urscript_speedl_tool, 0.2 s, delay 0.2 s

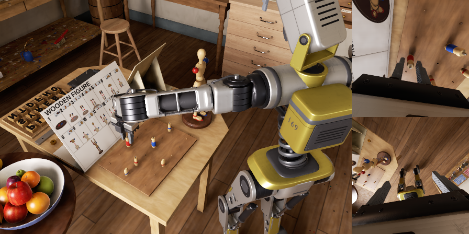R 392 437 1089, 0 100 0, 96 0 27, 110. L -207 924 851, 0 100 0, 85 0 -53, 30. Base. Camera 983, 0 68 73, 100 0 0

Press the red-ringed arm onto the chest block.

speedl(in_tool([0.000, 0.000, 0.000, 0.00, 0.00, 0.00]), a=5) # right
rq_move(0) # right
speedl(in_tool([0.001, -0.001, 0.032, 0.00, 0.00, 0.00]), a=5) # left
rq_move(185) # left
set_base([0.000, 0.000, 0.00])
